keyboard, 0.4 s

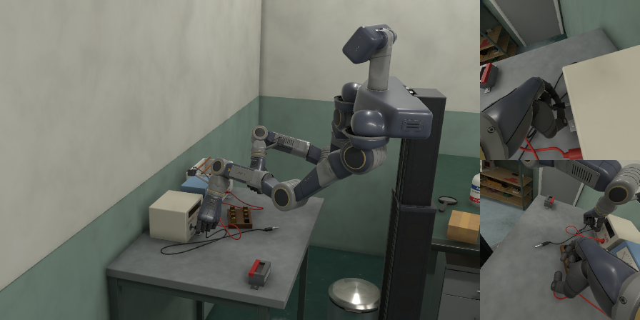R 109 778 1878, 30 94 -16, -47 0 -88, 13, tips 17 27 106, 17 66 107, 6 43 74, -10 40 66, -21 39 59. L -132 840 1673, -28 93 23, 10 -20 97, 2, tips 17 -34 106, 19 -57 107, 7 -44 64, -10 -43 57, -22 -42 52. Base. Camera 874, 1 32 95, 100 -2 0

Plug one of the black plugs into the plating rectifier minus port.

R> d1 x1 L> a14 w4 x2 thumb 2 -8 -5 index 2 6 -5 little 0 0 -1
